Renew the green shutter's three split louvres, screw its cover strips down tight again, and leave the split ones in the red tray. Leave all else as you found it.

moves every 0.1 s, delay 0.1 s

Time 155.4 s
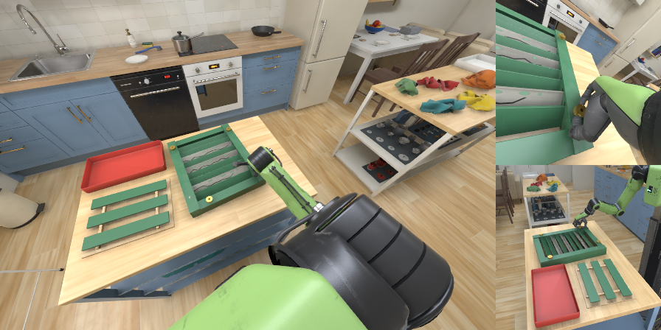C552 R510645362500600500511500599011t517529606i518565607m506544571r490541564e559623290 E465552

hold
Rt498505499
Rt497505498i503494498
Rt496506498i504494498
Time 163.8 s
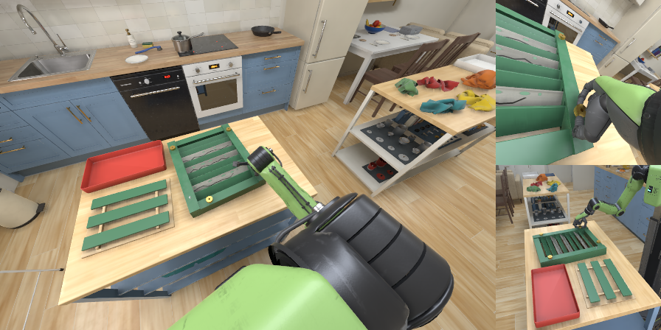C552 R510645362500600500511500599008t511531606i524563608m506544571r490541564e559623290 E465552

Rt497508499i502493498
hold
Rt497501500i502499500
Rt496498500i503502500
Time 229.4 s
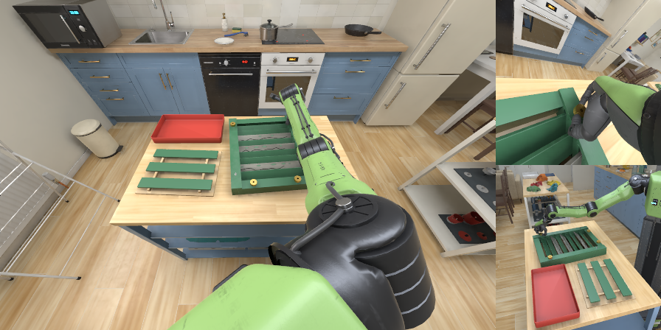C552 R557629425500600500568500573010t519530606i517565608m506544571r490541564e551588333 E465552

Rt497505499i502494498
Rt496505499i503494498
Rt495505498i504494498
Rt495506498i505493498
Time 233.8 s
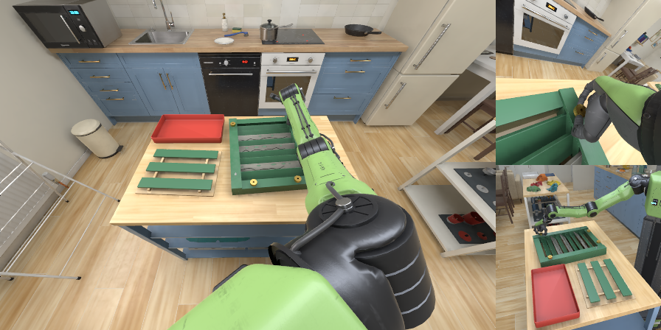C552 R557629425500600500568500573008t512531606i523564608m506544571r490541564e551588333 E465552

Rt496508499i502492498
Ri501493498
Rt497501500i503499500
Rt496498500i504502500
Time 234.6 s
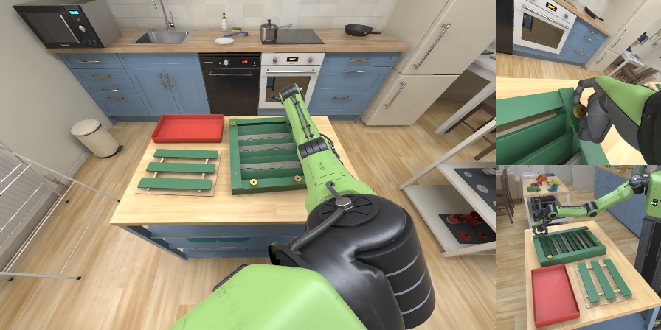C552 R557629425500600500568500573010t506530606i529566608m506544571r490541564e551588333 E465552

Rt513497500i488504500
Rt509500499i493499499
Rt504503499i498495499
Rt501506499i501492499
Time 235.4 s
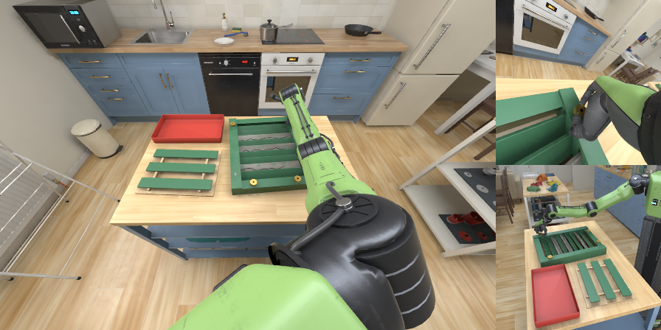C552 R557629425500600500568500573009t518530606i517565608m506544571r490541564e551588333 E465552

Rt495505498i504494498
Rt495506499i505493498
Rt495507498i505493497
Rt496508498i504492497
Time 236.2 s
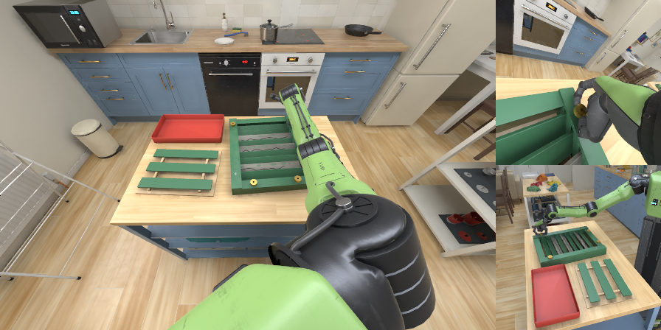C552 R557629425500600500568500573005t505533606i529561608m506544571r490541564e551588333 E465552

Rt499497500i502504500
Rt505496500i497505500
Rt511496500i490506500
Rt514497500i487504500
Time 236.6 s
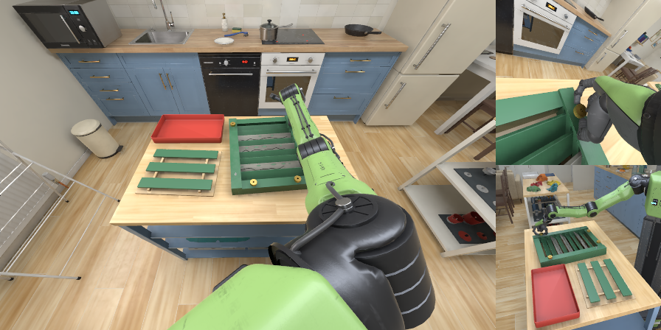C552 R557629425500600500568500573012t509529606i526567608m506544571r490541564e551588333 E465552

Ri491501500
Rt505502499i496497499
Rt502505499i500493499
Rt501507498i501492498
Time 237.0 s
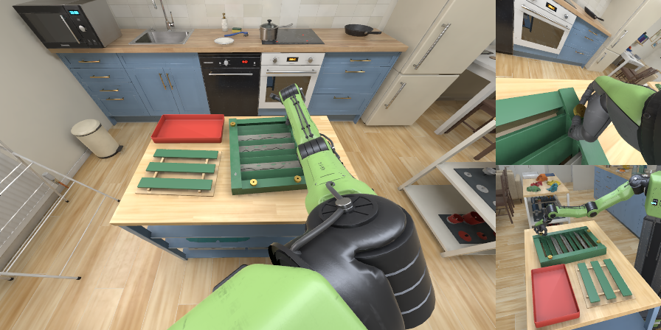C552 R557629425500600500568500573011t519529606i518566607m506544571r490541564e551588333 E465552

Rt499505499i501493499
Rt498505499
Rt497505499i502494498
Rt496505499i504494498
Rt495506498i505493498
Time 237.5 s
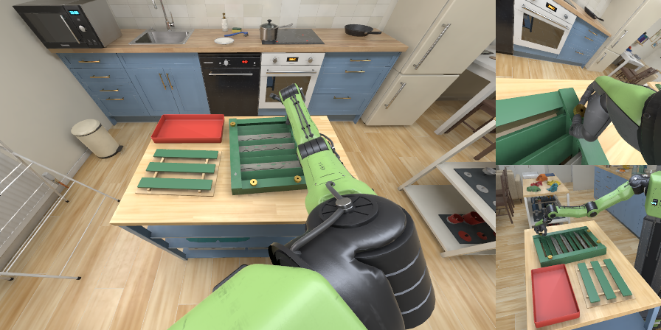C552 R557629425500600500568500573009t517531606i519565608m506544571r490541564e551588333 E465552

Rt494507498i504493498
Rt495507498i503493498
Rt496508498i502493497
Ri501493498
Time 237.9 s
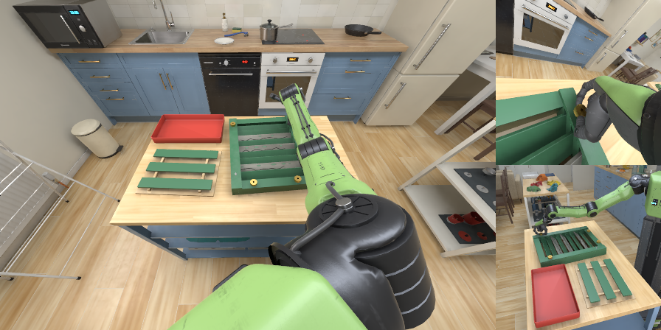C552 R557629425500600500568500573006t509532606i526562608m506544571r490541564e551588333 E465552

Rt497501500i503499500
Rt496497500i504502500
Ri503504500
Rt502496500i499505500
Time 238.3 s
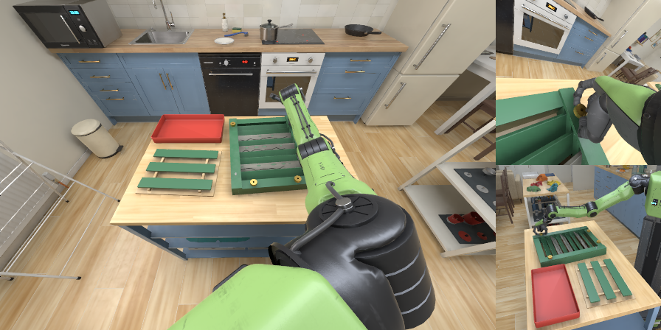C552 R557629425500600500568500573006t504532606i530562608m506544571r490541564e551588333 E465552

Rt509496500i492506500
Rt514496500i488505500
Rt513497500i489503500
Rt507501499i494498499
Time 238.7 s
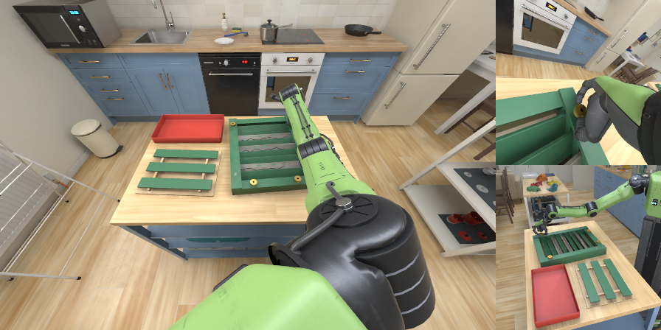C552 R557629425500600500568500573014t515527606i521569608m506544571r490541564e551588333 E465552

Rt502504499i498494499
Rt500507499i500491499
Rt499506499i501493499
Rt498505499
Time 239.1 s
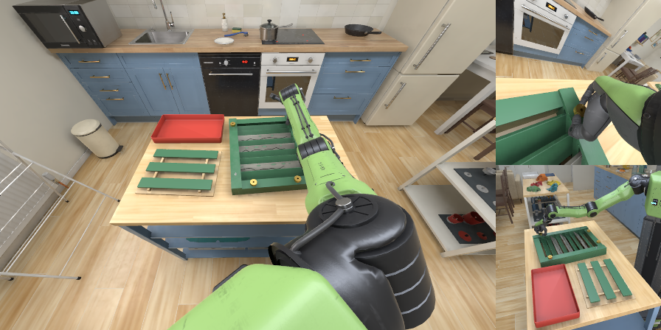C552 R557629425500600500568500573010t519530606i517565608m506544571r490541564e551588333 E465552

Rt497505499i502494498
Rt496505499i503494498
Rt495505498i504494497
Rt495506498i505493498
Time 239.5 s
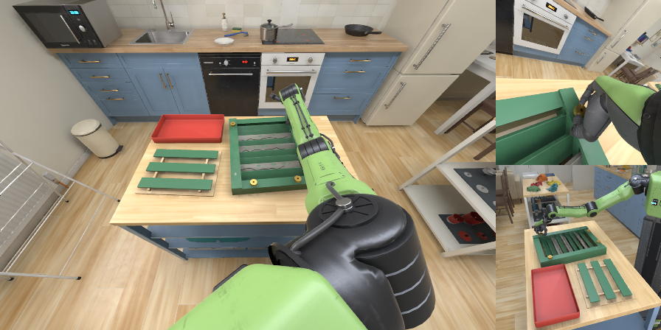C552 R557628425500600500568500573009t515531606i520565608m506544571r490541564e551588333 E465552

Rt495507498i504492498
Rt496507498i503492498
Rt498508499i502493498
Rt497502500i503498500
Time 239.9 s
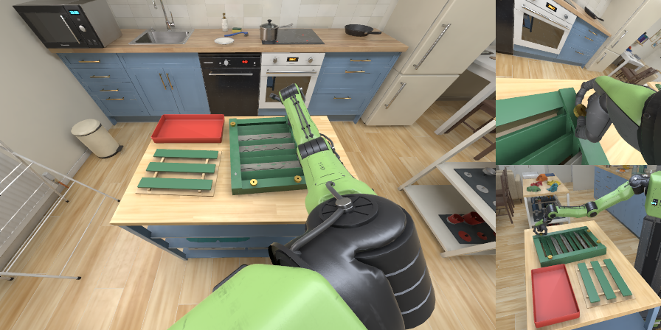C552 R557629425500600500568500573005t508533606i527562608m506544571r490541564e551588333 E465552

Rt496499500i503502500
Rt496497500i503503500
Rt500497499i501504499
Rt506496500i495505500
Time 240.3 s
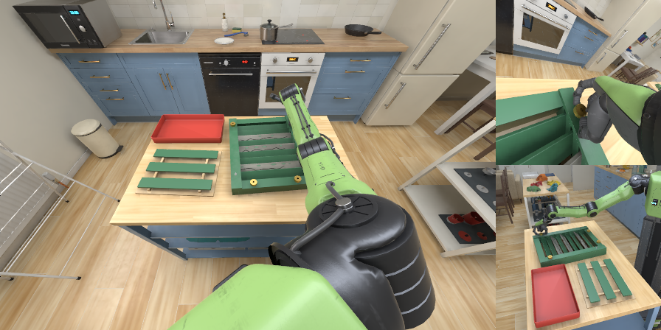C552 R557629425500600500568500573007t503532606i531563608m506544571r490541564e551588333 E465552

Rt512496500i489506500
Rt514496500i488504500
Rt510499500i492500500
Rt505503499i497496499
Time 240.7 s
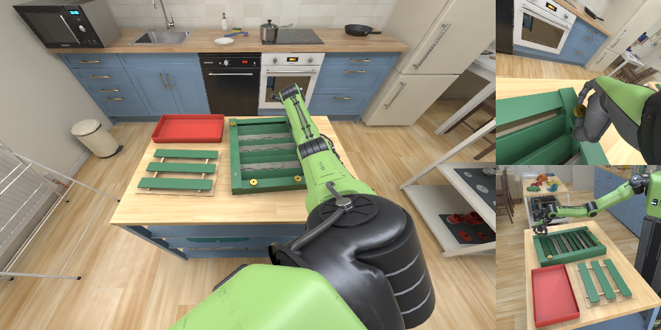C552 R557629425500600500568500573015t517527606i519569608m506544571r490541564e551588333 E465552

Rt501506499i500492499
Rt500507498i501492498
Rt498505499
Rt497505499
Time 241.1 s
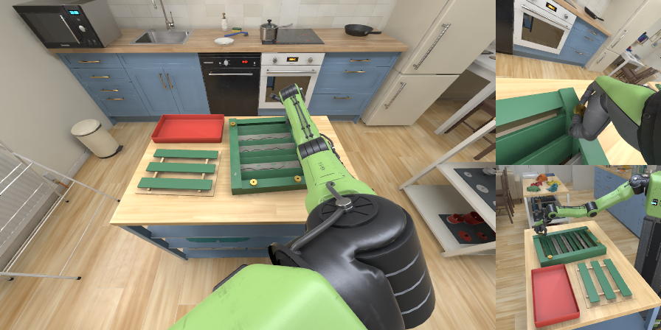C552 R557629425500600500568500573009t519530606i518565608m506544571r490541564e551588333 E465552

Rt496505499i502494498
Rt496505498i504494498
Rt495506498i505493498
Rt495507498i505493498
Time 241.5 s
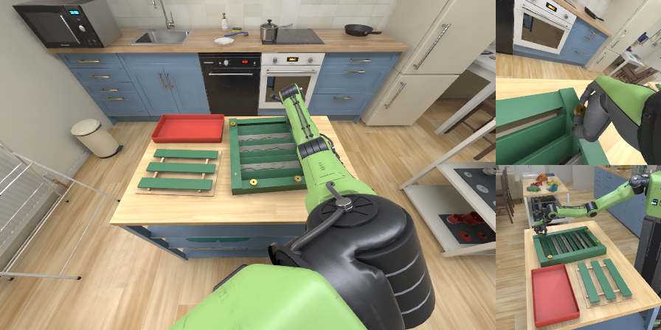C552 R557629425500600500568500573009t515531606i521565608m506544571r490541564e551588333 E465552

Rt495507499i503492498
Rt497508499i502493498
Ri500493498
Rt499504499i500496498
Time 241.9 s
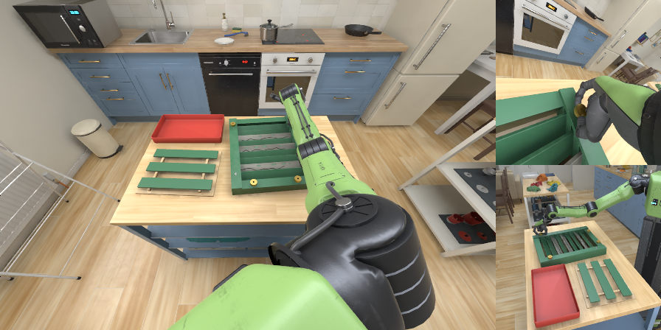C552 R557629425500600500568500573005t508533606i528561608m506544571r490541564e551588333 E465552

Rt497500499i502500499
Rt496497499i503503499
Rt498496500i502504500
Rt504496500i497506500
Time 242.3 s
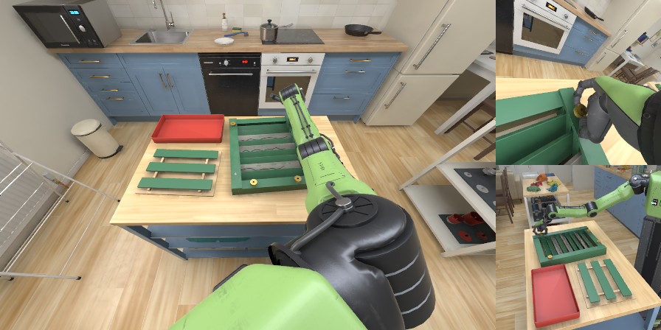C552 R557629425500600500568500573006t504532606i531562607m506544571r490541564e551588333 E465552

Rt510496500i491506500
Rt512497500i488504500
Rt499500500i501500500
Rt500498500i499500500m500500502
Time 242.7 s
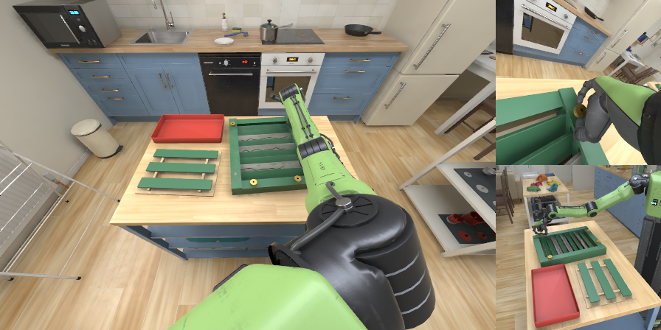C552 R557629425500600500568500573014t514528606i521569608m506544571r490541564e551588333 E465552

Rt503497500i496501500m500499503r500499502
Ri493501500
Rt505504500i496495500
Rt502504500i499495500
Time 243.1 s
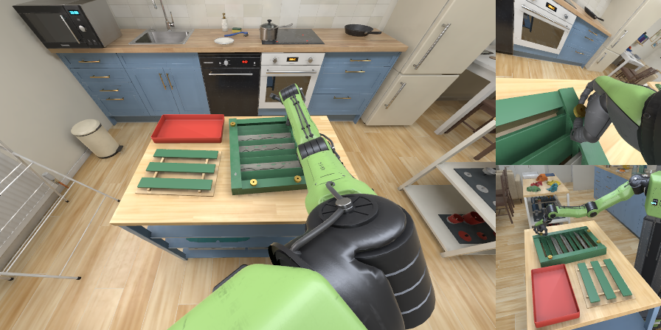C552 R557629425500600500568500573016t516525606i518569608m506543574r490540566e551588333 E465552

Rt501504500i500495500
Rt500502500i500500499
Rt500498500i500498499
Rt500500499i501496498m500500498r500500498
Rt500501499m500500497r500500497
Rt500503499i501495499m500500497r500500497
Rm500500497r500500497
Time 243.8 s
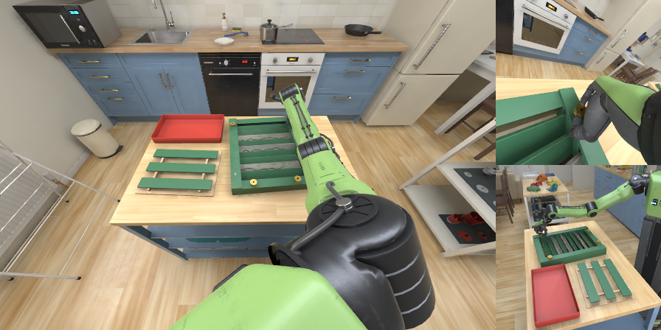C552 R557629425500600500568500573011t517529606i518565607m506543572r490540564e551588333 E465552

Rm500500497r500500497
Rm500500497r500500497
Rm500500497r500500497
Rm500500497r500501497
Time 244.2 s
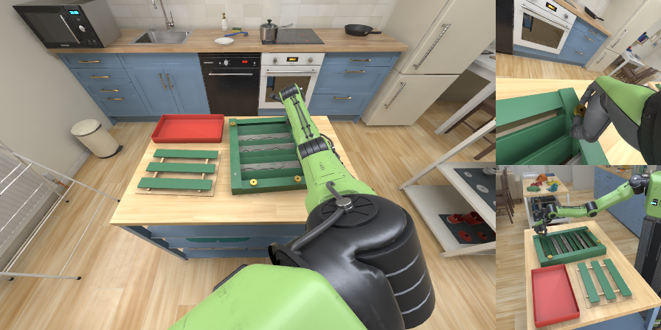C552 R557629425500600500568500573010t517529606i518565608m506543568r490540560e551588333 E465552

hold
Rm500501498r500501499
hold
hold
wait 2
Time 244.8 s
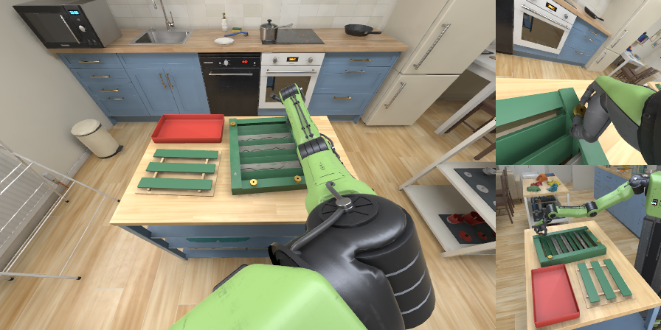C552 R557629425500600500568500573010t517530606i518565608m506544565r490542558e551588333 E465552

hold
Rt500503499i500498499m500500501r500500501
Rt500498500i500504500m500500502r500500502
Rt500497500i500505500m500500503r500499503
Rt501497500m500500503
Ri499502500r500500502
Rt502500500m500500502r500500502
Ri499499500m500500502
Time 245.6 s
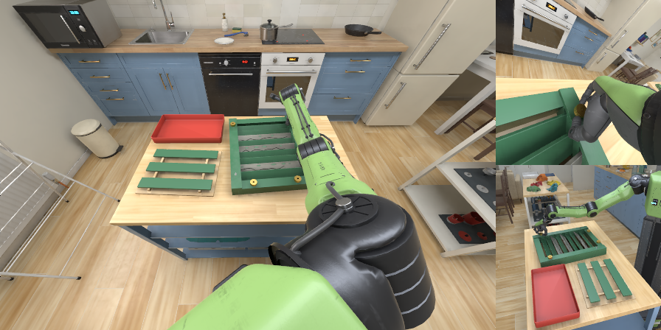C552 R557629425500600500568500573016t519527606i517570608m506544569r490541562e551588333 E465552

Rt501502500i501497500
Rt500505499i501493499r500500501
Rt499507499i501491499m500500501
Rt498506499r500500501
Ri501494498
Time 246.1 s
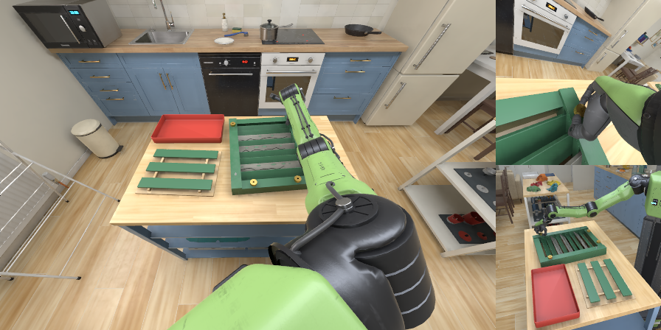C552 R557629425500600500568500573010t519530606i517565608m506544570r490541563e551588333 E465552

Rt497505498i502494497
Rt496505498i504494497m500500501
Rt495506498i505494498r500500501
Rt495507498i505493498
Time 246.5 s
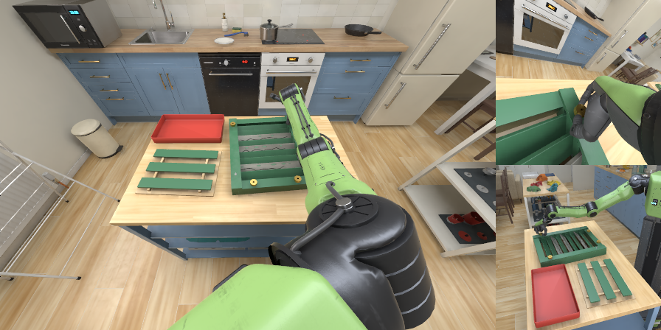C552 R557629425500600500568500573009t515531606i520565608m506544571r490541564e551588333 E465552

Rt495507498i504492498
Rt496508499
Ri501493498
Rt497501500i503499500
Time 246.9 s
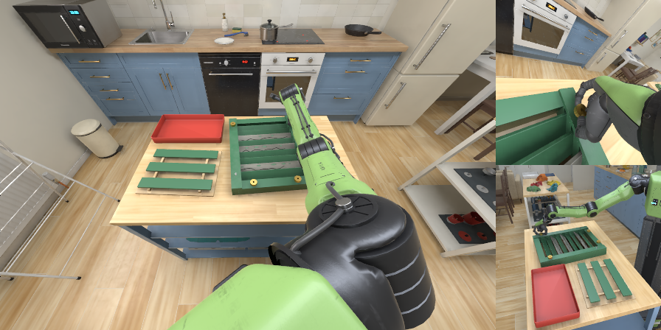C552 R557629425500600500568500573005t508533606i527561608m506544572r490541565e551588333 E465552

Rt496498500i504502500
Rt496497500i503503500
Rt500497500i499505500
Rt507496500i493506500
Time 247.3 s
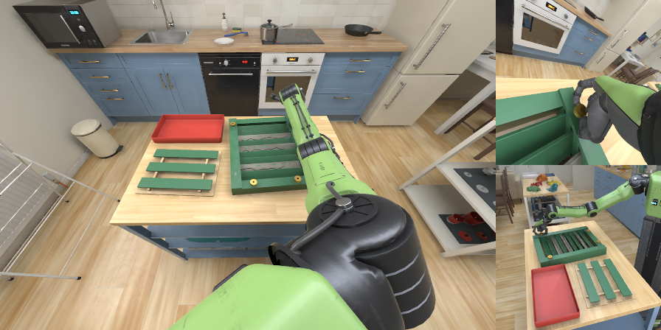C552 R557629425500600500568500573007t503531606i531563608m506544572r490541565e551588333 E465552

Rt513496499i488505499
Rt513497500i488503500
Rt509500499i493499499
Rt504503499i498495499
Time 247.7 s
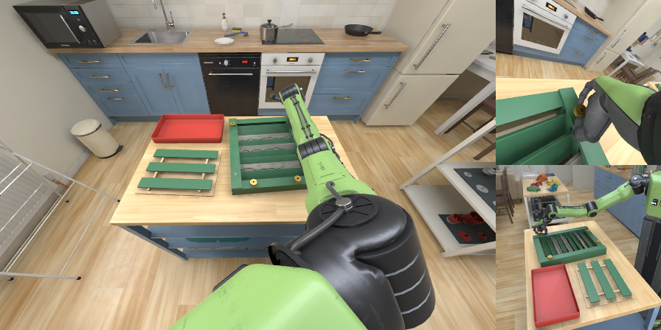C552 R557629425500600500568500573015t517527606i518569608m506544572r490541565e551588333 E465552

Rt501506499i501492499
Rt499506499i501492499
Rt498505499
Rt497505499i501494498
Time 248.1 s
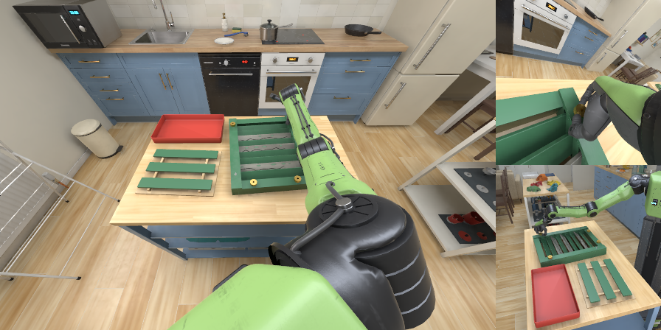C552 R557629425500600500568500573009t519530606i518565608m506544572r490541565e551588333 E465552

Rt496505499i503494498
Rt495505498i504494498
Rt495506498i505493498
Rt495507498i504493498
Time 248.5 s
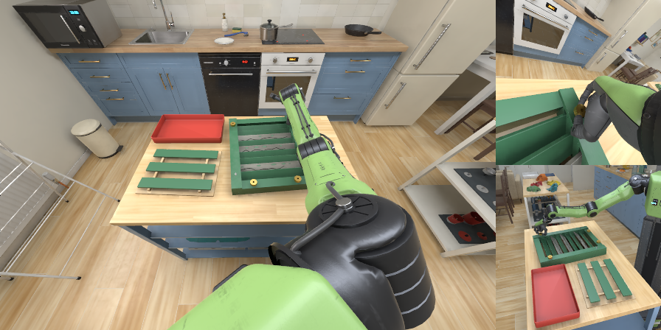C552 R557628425500600500568500573009t514531606i521565608m506544572r490541565e551588333 E465552

Rt496508498i504492497
hold
Rt497502500i503498500
Rt496499500i503501500
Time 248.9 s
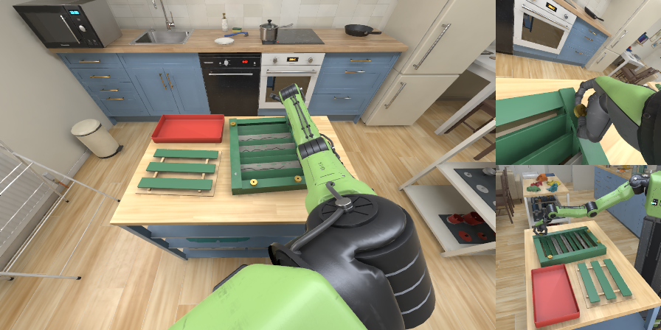C552 R557629425500600500568500573004t507533606i528561608m506544572r490541565e551588333 E465552

Rt495497500i503503500
Rt498497500i501503500
Rt504496500i496505500
Rt511496500i490506500
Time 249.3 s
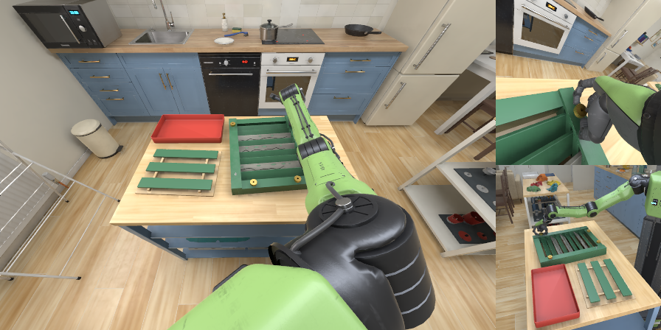C552 R557629425500600500568500573009t503531606i530564608m506544572r490541565e551588333 E465552

Rt514496500i487505500
Rt511499500i491501500
Rt506502499i496497499
Rt502505499i500493499
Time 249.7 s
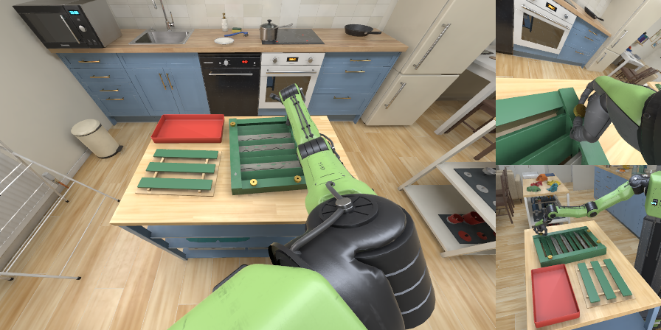C552 R557629425500600500568500573015t518527606i517569608m506544572r490541565e551588333 E465552

Rt500507499i501491499
Rt498505499i501493499
hold
Rt497505498i503494497
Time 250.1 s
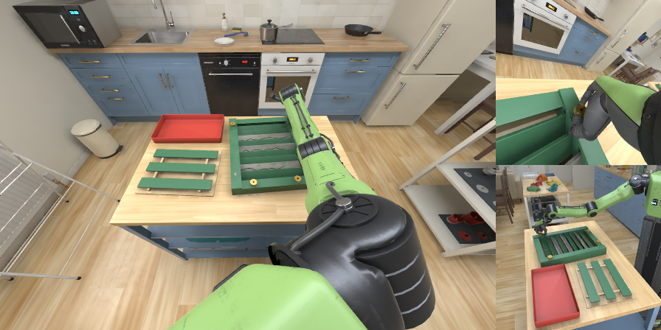C552 R557629425500600500568500573009t518530606i517565608m506544572r490541565e551588333 E465552

Rt496505498i504494497
Rt495506499i505493498
Rt495507499i504493498
Rt495507498i503493498
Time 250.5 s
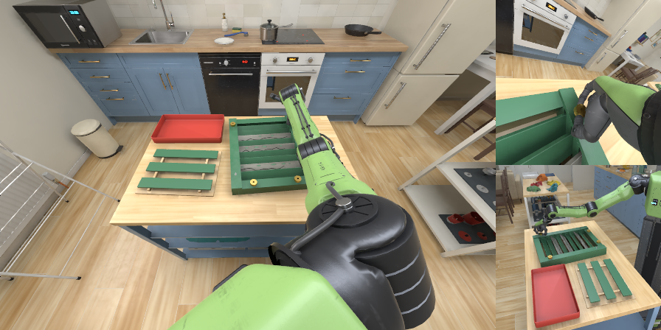C552 R557629425500600500568500573008t513531606i523564608m506544572r490541565e551588333 E465552

Rt496508498i502493498
Ri501493498
Rt497501500i503499500
Rt496497500i504502500
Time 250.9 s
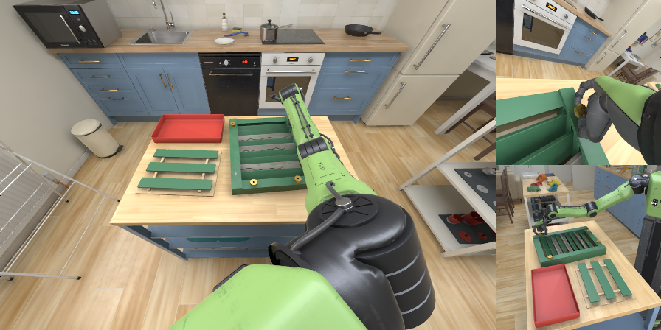C552 R557629425500600500568500573004t506534606i528561608m506544572r490541565e551588333 E465552

Ri503503500
Rt502496500i499505500
Rt509496500i493506500
Rt514496500i488505500
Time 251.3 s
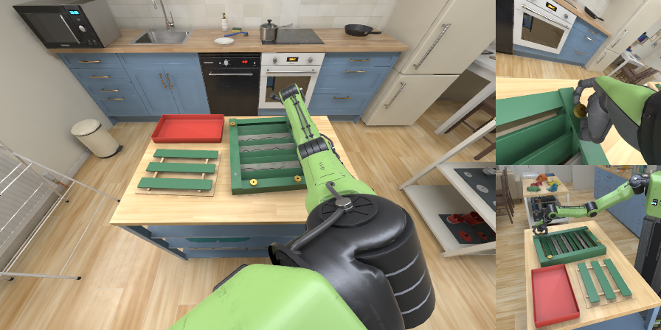C552 R557629425500600500568500573010t505530606i530565608m506544572r490541565e551588333 E465552

Rt513497500i489503500
Rt507500499i493499499
Rt502504499i498495499
Rt500507499i500492499
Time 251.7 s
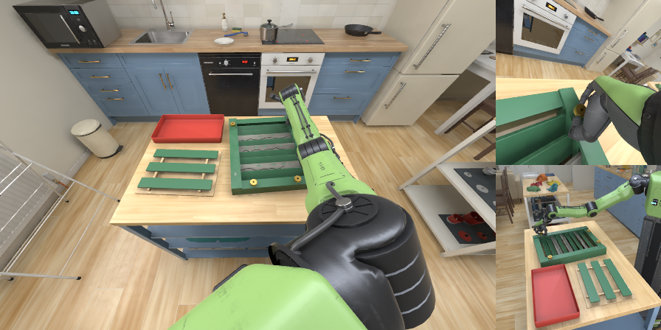C552 R557629425500600500568500573014t519527605i517568608m506544572r490541565e551588333 E465552

Rt499506499i501492499
Rt498505499
Rt497505499i502494498
Rt496505499i503494498
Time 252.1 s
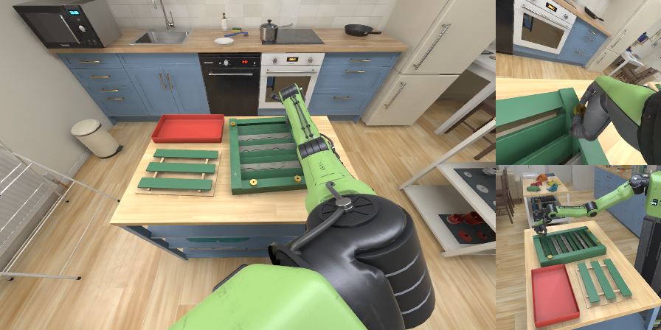C552 R557629425500600500568500573009t518530606i517565608m506544572r490541565e551588333 E465552

Rt496505498i505494497
Rt495506498i505493497
Rt495507498i504492497
Rt496508499i503492498
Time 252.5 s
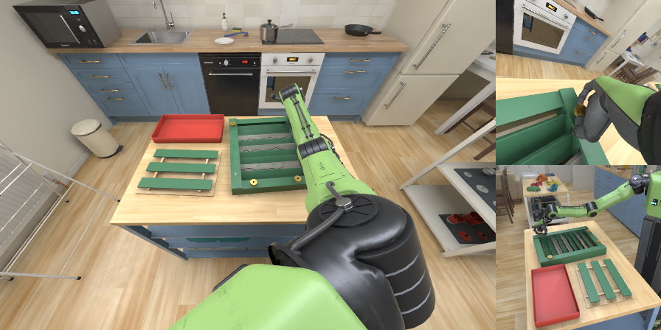C552 R557629425500600500568500573008t512531606i524564608m506544572r490541565e551588333 E465552

Rt498508499
Rt497502500i503498500
Rt496499500i503501500
Rt496497500i503503500
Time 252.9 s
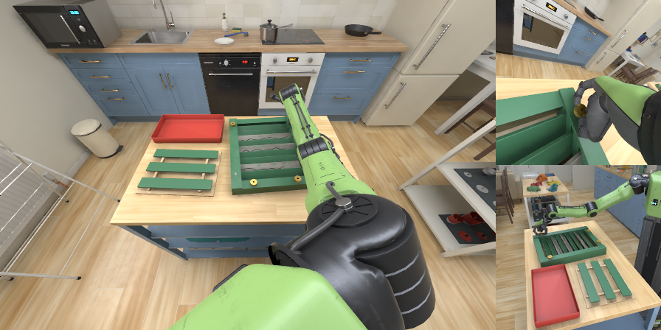C552 R557629425500600500568500573004t506534606i529561608m506544572r490541565e551588333 E465552

Rt500496500i501504500
Rt506496500i495506500
Rt512496500i489506500
Rt513497500i487504500
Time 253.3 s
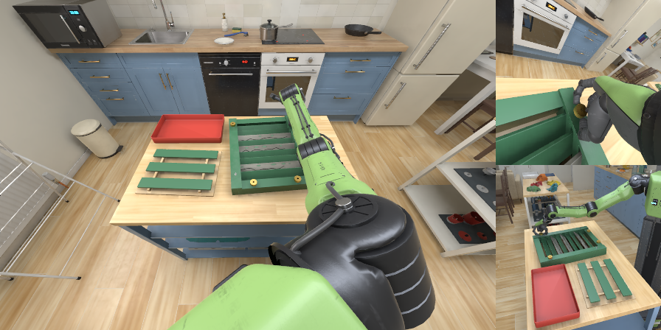C552 R557629425500600500568500573011t507529606i528567608m506544572r490541565e551588333 E465552

Rt510499499i492500499
Rt505502499i497496499
Rt501506499i500492499
Rt500507499i501492499
